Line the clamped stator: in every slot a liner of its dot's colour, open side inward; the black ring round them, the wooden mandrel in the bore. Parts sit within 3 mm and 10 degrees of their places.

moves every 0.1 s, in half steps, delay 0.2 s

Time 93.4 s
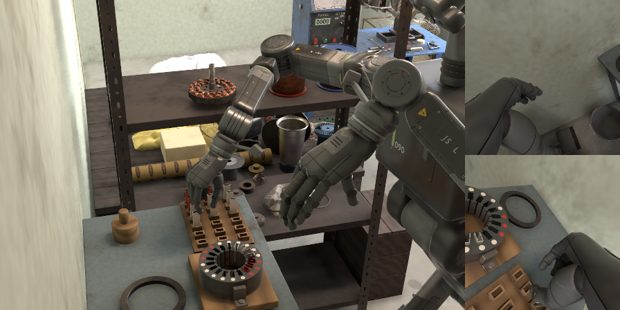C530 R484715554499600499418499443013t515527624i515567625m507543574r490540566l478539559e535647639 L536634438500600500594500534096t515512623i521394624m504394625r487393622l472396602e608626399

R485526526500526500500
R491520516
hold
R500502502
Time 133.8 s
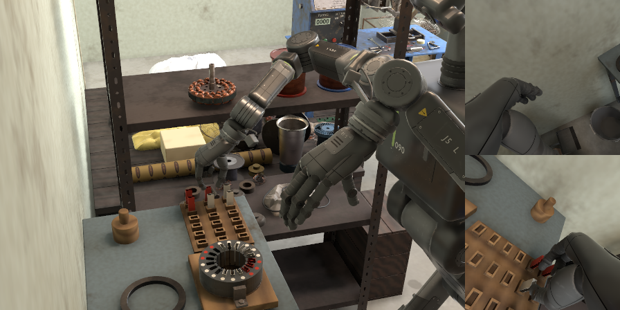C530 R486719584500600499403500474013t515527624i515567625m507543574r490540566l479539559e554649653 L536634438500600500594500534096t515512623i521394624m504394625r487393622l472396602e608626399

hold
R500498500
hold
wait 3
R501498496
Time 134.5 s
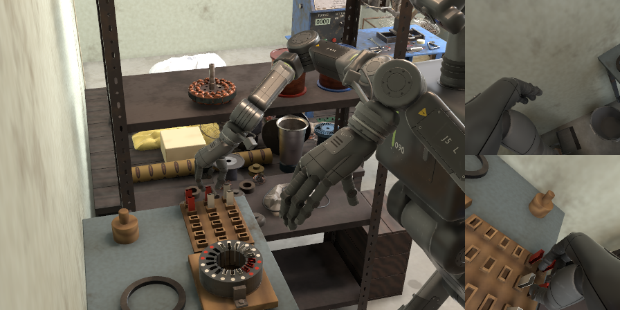C530 R486721586500600500403500475013t515527624i515567625m507543574r490540566l479539559e555649653 L536634438500600500594500534096t515512623i521394624m504394625r487393622l472396602e608626399

hold
hold
hold
R500518498
R500536500t500502500i500497500
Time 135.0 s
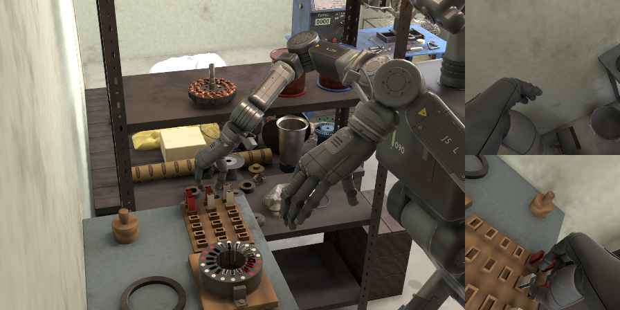C530 R486721586500600500403500475013t515527624i515567625m507543574r490540566l479539559e554649653 L536634438500600500594500534096t515512623i521394624m504394625r487393622l472396602e608626399

R502536500t500504500i501495500
R502522500t500504500i501494500
Rt500502500i500498500
Rt500504499i500495499m500500499r500500499
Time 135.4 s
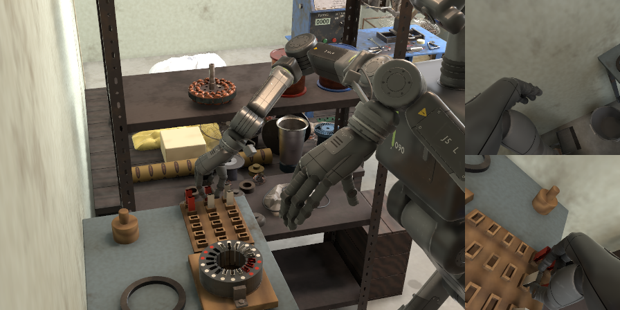C530 R486727586500600500403500475009t515530624i516564626m507543574r490540566l479539559e553651652 L536634438500600500594500534096t515512623i521394624m504394625r487393622l472396602e608626399

Rt500508498i501491497m500500497r500500497l500500497
Rt500509498i501490497
Rt501509498m500500497r500500497
R500492500m500500497r500500497l501501498
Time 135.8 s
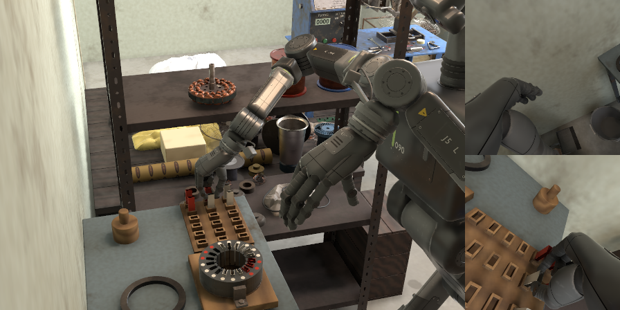C530 R486728586500600500403499475005t515532624i516560625m507543572r490540564l479539558e553651652 L536634438500600500594500534096t515512623i521394624m504394625r487393622l472396602e608626399

R500478500m500500497r500500497l501501498
R500454498m500500497r500500497l501501498
R502430498m500500497r500500497l500500498
R501410487498494498500
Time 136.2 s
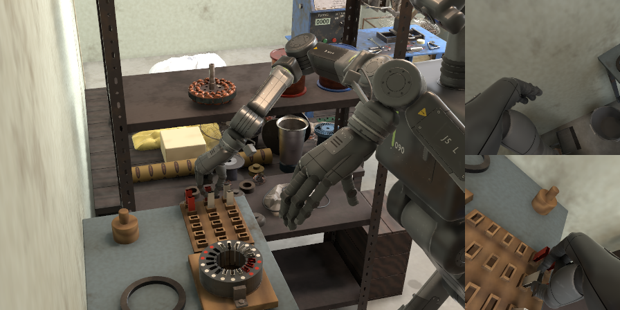C530 R486725586500600500403500475005t515532624i516560625m507543569r490540561l479540555e553651652 L536634438500600500594500534096t515512623i521394624m504394625r487393622l472396602e608626399

R502400471494486493500m500500497r500501497l500500498
R502418436491476490500
R503456395491468486500e440518462
R502486366490466484500m500501498r499501499l500501499e417536441
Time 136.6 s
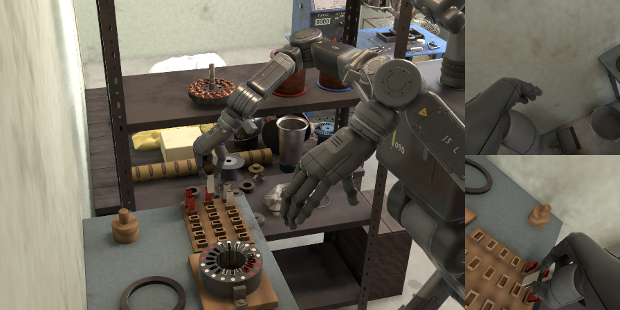C530 R486708582502600497405501469005t515532624i516560625m507544565r491541558l479540552e555647654 L536634438500600500594500534096t515512623i521394624m504394625r487393622l472396602e608626399

R502496354490464484500e409542424
R503500354492466483500e410544412
R504500355493466485500r500502499e417536406
R503500362493468485500
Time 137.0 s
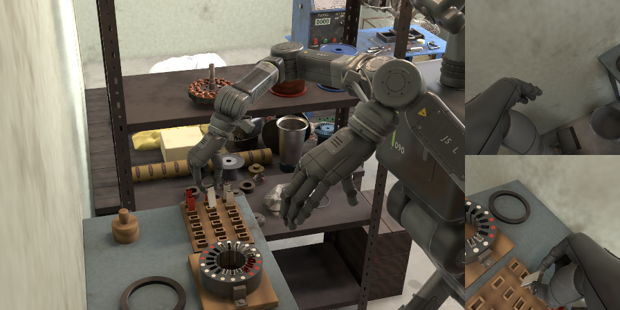C530 R487705556514599493416508447005t515532624i516560625m507545563r490542556l478541551e541653644 L536634438500600500594500534096t515512623i521394624m504394625r487393622l472396602e608626399

R503498370493468485500
R504498382495472487500
R505498396497476488500
R504502409497478488500
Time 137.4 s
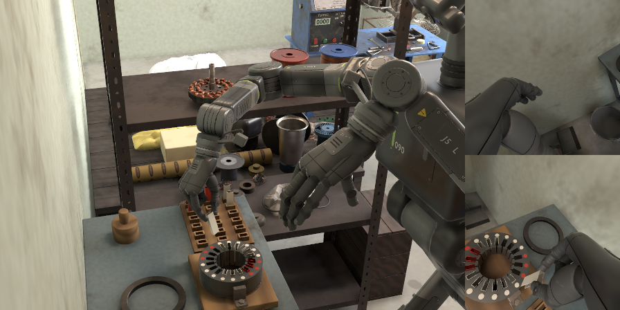C530 R487705528527596493431514429005t515532624i516560625m507545563r490543556l478542551e525659624 L536634438500600500594500534096t515512623i521394624m504394625r487393622l472396602e608626399

R503506423498480490500
R503514440498484492500
R502520456499488494500
R502522471499492496500
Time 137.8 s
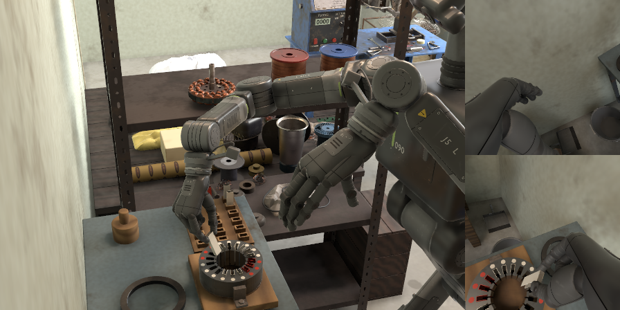C530 R488706511535594497444518419005t515532624i516560625m507545563r490543556l478542551e518663605 L536634437500600500594500534096t515512623i521394624m504394625r487393622l472396602e608626399

R502516483
R502508491
R502502500
R500500502
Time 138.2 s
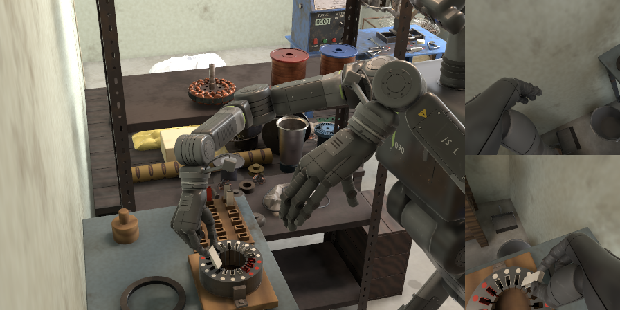C530 R488710505538593498448519417005t515532624i516560625m507545563r490543556l478541551e516665597 L536634437500600500594500534096t515512623i521394624m504394625r487393622l472396602e608626399

hold
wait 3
R503498503
hold
hold
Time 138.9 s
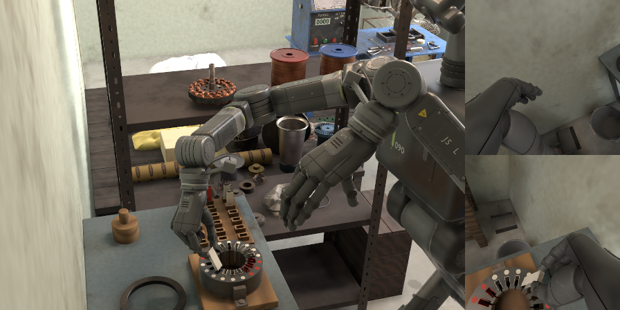C530 R488710505537593498448519417005t515532624i516560625m507545563r490543556l478542551e516665597 L536634437500600500594500534096t515512623i521394624m504394625r487393622l472396602e608626399

hold
R500504502
R500510502500502498500e500500502
R502512502
R500506502
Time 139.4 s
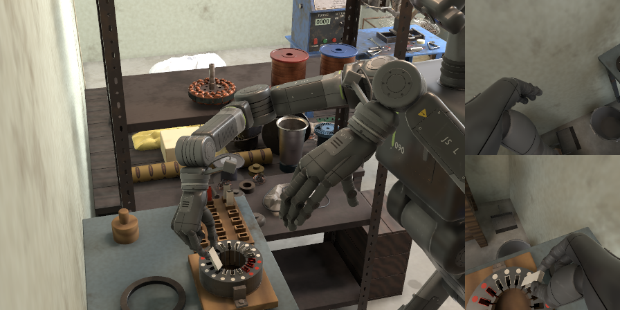C530 R488711505537593498448519417005t515532624i516560625m507545563r490543556l478541551e516666597 L536634438500600500594500534096t515512623i521394624m504394625r487393622l472396602e608626399

R498504502
R496502501
R494502501500500502500
R498500500502500508500
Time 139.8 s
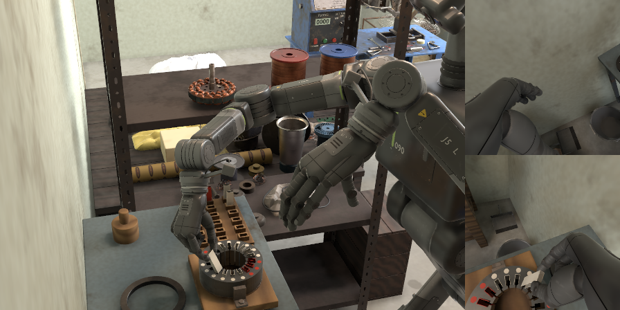C530 R488713505538592497447519417005t515532624i516560625m507545563r490543556l478541551e516666597 L536634438500600500594500534096t515512623i521394624m504394625r487393622l472396602e608626399

R512500499503502524500
R527498500503506542500
R537498502502506553500
R539500501499502551500
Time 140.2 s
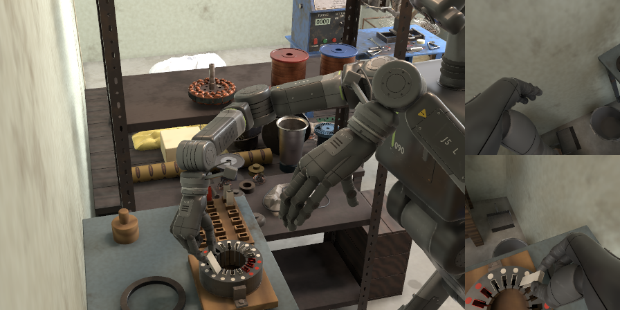C530 R488714505532595499446517418005t515532624i516560625m507545563r490543556l478542551e516666598 L536634437500600500594500534096t515512623i521394624m504394625r487393622l472396602e608626399

R527500500499500533500
hold
hold
hold
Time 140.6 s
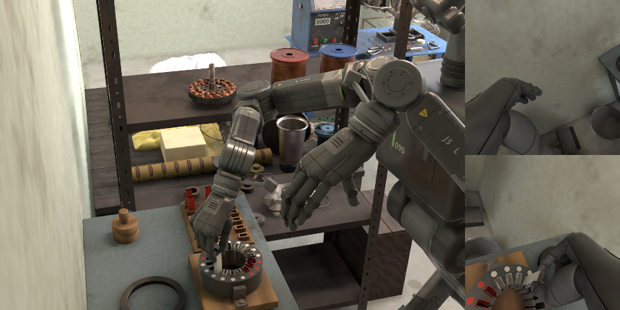C530 R493714505501600499441500419005t515532624i516560625m507545563r490543556l478541551e518666604 L536634438500600500594500534096t515512623i521394624m504394625r487393622l472396602e608626399

hold
R502510502t501509497i501493498
R502524502
R502536502
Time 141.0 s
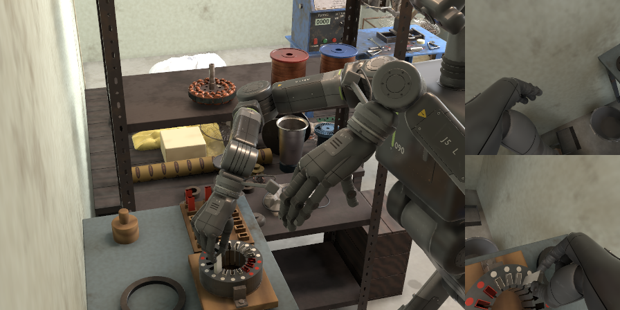C530 R493714505500600499441499419005t515532624i516560625m507545563r490543556l478541551e518666603 L536634437500600500594500534096t515512623i521394624m504394625r487393622l472396602e608626399

R500534502t501506498i501494498
R502526502t500502500i500498500
R502514502t500499500i500501500
Rt500499500i500501500
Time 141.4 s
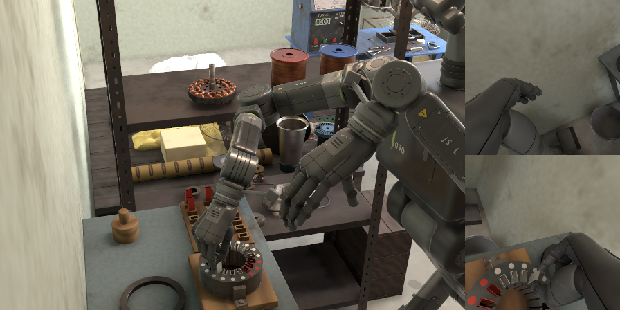C530 R493720505500600499441499419005t515533624i516561625m507545563r490543556l478541551e519669603 L536634437500600500594500534096t515512623i521394624m504394625r487393622l472396602e608626399

R500500502t500498500i500501500
Rt500498500i500502500
R500498502t500497500i500503500
Ri500503500m500500502r500498502l500499502
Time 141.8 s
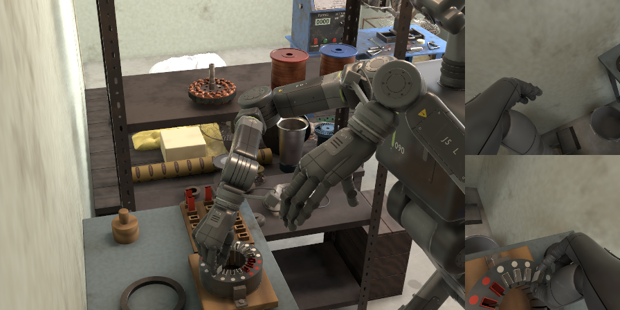C530 R493722505500600499441499419008t515531624i515562625m507545563r490543556l478541551e520670603 L536634438500600500594500534096t515512623i521394624m504394625r487393622l472396602e608626399

R502492502t500498500m500500504r500499504l501497503
R503476503500502500500i500502500m499500507r500498507l500498505
R502462518500506500500m500497506l500499503e497478515
R504456554500516500500m500499506r500500504l500500502e507474548
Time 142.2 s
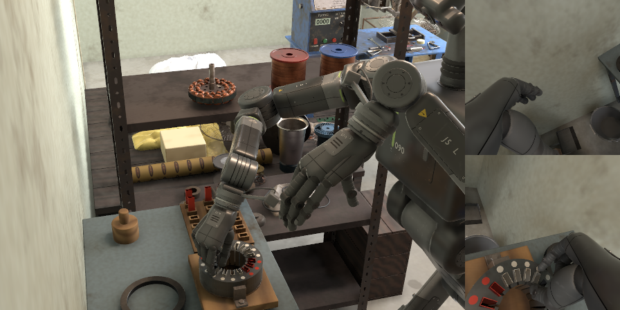C530 R493722505500600499441499419012t515528624i515566626m507544565r490542558l478540553e519670603 L536634437500600500594500534096t515512623i521394624m504394625r487393622l472396602e608626399

R507464595500524500500m500500505r500500502l501500502e521472581
R511478631500532500500r500500502
R511492649500534500500l500500502
R513498655500534500500r500499501l500500502
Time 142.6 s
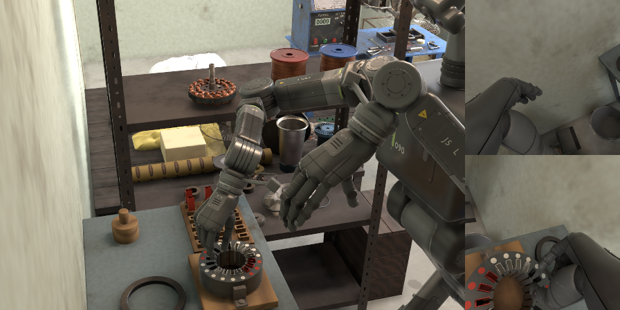C530 R494715514500600499434499425012t515528624i515567626m507543573r490541564l478539557e521666612 L536634437500600500594500534096t515512623i521394624m504394625r487393622l472396602e608626399

R513500655502534500500r500499501
R512500651502534500500
R511498649502534500500
R512498643502532500500
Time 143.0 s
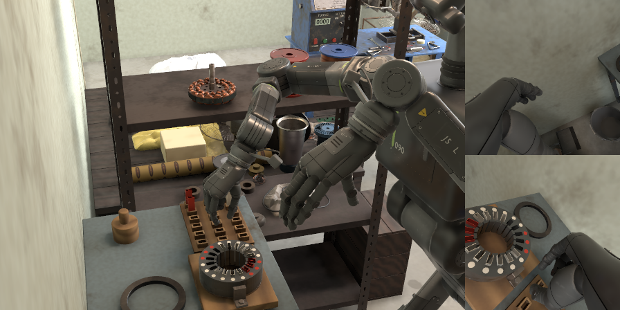C530 R496714544499600499418499443013t515528624i515567626m507543574r490540565l479539559e535660636 L536634438500600500594500534096t515512623i521394624m504394625r487393622l472396602e608626399

R511502629502530500500
R509508611500526500500
R506518589500522498500
R505526567502516498500
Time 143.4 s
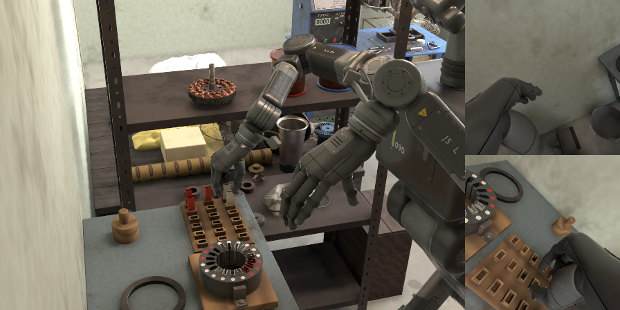C530 R498714573499600500407499463013t515528624i515567626m507543574r490540566l479539559e553649653 L536634438500600500594500534096t515512623i521394624m504394625r487393622l472396602e608626399

R503530549502512500500
R502524528
R502518516
hold
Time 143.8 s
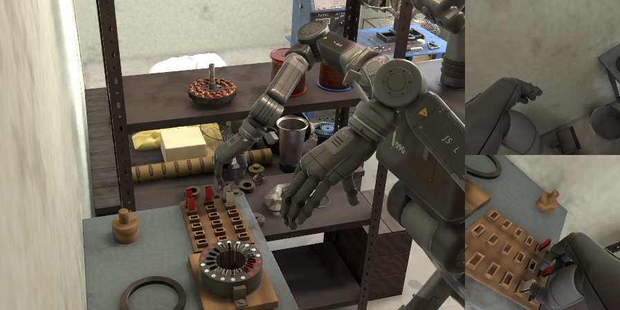C530 R499719587500600500403500474013t515528624i515567626m507543574r490540566l479539559e562643657 L536634438500600500594500534096t515512623i521394624m504394625r487393622l472396602e608626399

hold
R500498498
hold
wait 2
R500498498
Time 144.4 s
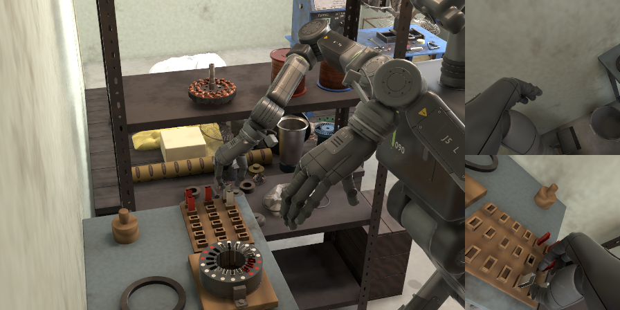C530 R499721589500600500403500475013t515528624i516567626m507543574r490540566l479539559e562642657 L536634438500600500594500534096t515512623i521394624m504394625r487393622l472396602e608626399

R499498496
hold
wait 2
R500520498
R502536500t500501501i500497500
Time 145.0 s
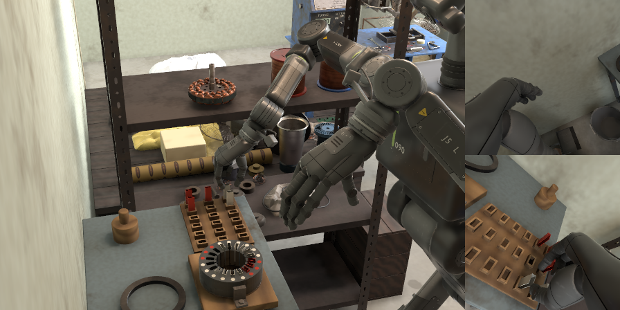C530 R499721589500600500403500475013t515528624i516567626m507543574r490540566l479539559e562643657 L536634438500600500594500534096t515512623i521394624m504394625r487393622l472396602e608626399

R502536500t500503501i500495500
R500520500t500504500i500495500
R500508498i500497499
Rt501508498i501493498m500500498r500500498l500500499
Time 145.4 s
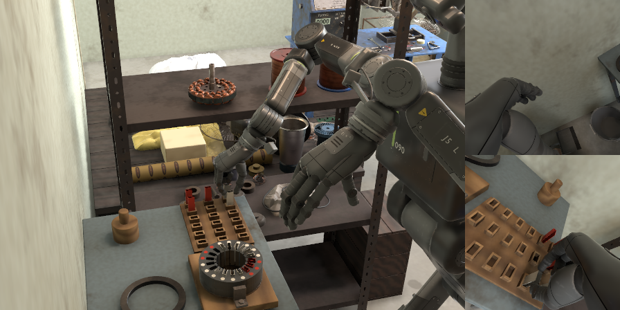C530 R499727589500600500403500475009t515529625i516564626m507543574r490540566l479539559e561645657 L536634438500600500594500534096t515512623i521394624m504394625r487393622l472396602e608626399

Rt500501500i500498500m499500500r500500501l501500500
Rt500505499i500495499m500500499r500500499l500500499
Rt500509497i501491497m500500497r500500497l501500498
R500492500t501509497r500500497
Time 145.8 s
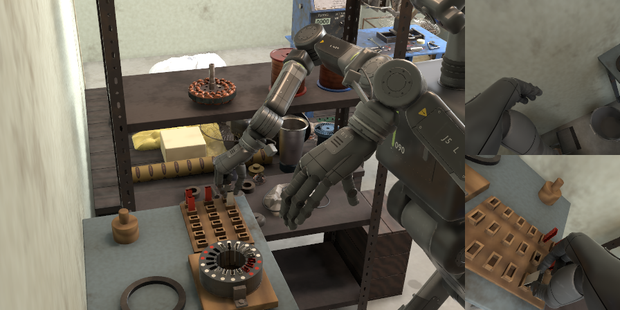C530 R499728589500600500403500475006t515532624i516561625m506543573r490540566l479539559e560645656 L536634438500600500594500534096t515512623i521394624m504394625r487393622l472396602e608626399

R500478500t501509497i502491497m500500497r500500497l501501497
R502456500m500500497r500500497
R502432498i501491498m500500497l500500498
R499412486497496497500t501509498m500500497r500500497l500500498
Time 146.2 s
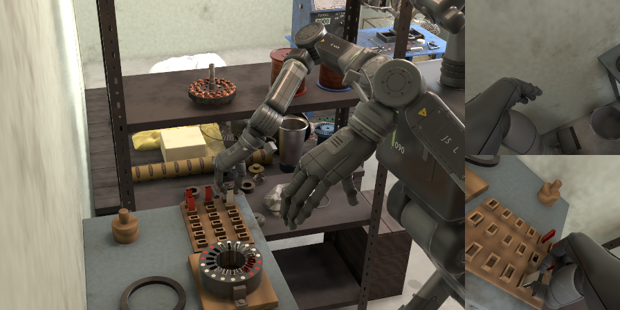C530 R499725589500600500403500475004t515532624i516560625m506544570r490540562l479539556e561644657 L536634438500600500594500534096t515512623i521394624m504394625r487393622l472396602e608626399

R494398466494492493500
R489416433491486490500m500500497r500501497l500501498
R482454393489482488500t501507498i501493497m500500497l500501498
R474486367489482486500t501505499i501495498e397562444
